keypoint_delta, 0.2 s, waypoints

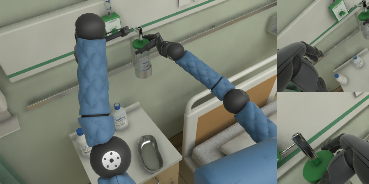R -42 647 984, -86 41 31, 34 0 94, 89, tips 14 -6 123, 28 100 125, 6 98 125, -17 96 121. L -176 479 617, 0 100 0, 50 0 -86, 96, tips 17 13 122, 29 -106 123, 6 -107 125, -18 -107 121. Camera 1955, -6 69 72, 100 9 0

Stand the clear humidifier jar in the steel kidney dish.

R500525499497501493502501507t502496500i500504499m500505500r499508500 L500500500500500499500499499
